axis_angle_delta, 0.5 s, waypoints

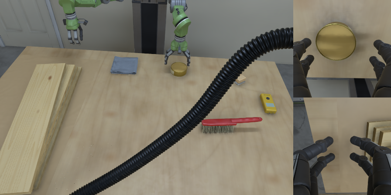R 551 -382 1014, 0 0 -100, 100 1 0, 31, tips 19 -23 147, 18 23 147, -18 23 146, -18 -23 147. L 600 234 942, 0 0 -100, 0 -100 0, 117, tips 19 67 147, 18 -66 147, -18 -67 146, -18 67 146. Camera 1725 173 1784, -69 -8 -72, -11 99 0

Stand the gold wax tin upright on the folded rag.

right position: 0.0 0.0 0.0; rotation: -0.95 0.31 -0.04 0.1; gripper: 3.0; thumb: 0.0 0.0 0.1; index: 0.0 0.0 -0.1; middle: 0.0 0.0 0.0; ring: 0.0 0.0 0.0
left position: -0.2 1.5 -0.4; rotation: 0.73 0.68 -0.01 0.1; gripper: 11.7; thumb: 0.0 0.1 -0.1; index: 0.0 0.0 0.0; middle: 0.0 0.0 0.1; ring: 0.0 -0.1 0.1
